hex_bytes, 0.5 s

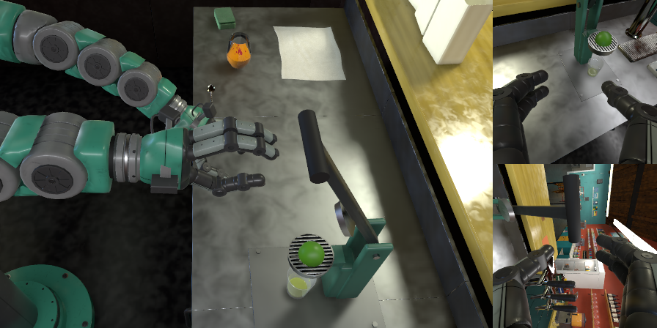R 39 434 328, 99 10 6, 10 -99 1, 55, tips 0 -36 146, 12 35 147, -12 36 147. L 11 702 534, 76 57 -31, -37 0 -93, 70, tips 0 44 146, 12 -42 147, -12 -43 147. Camera 1885, 4 80 60, 100 -5 0

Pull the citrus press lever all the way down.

done
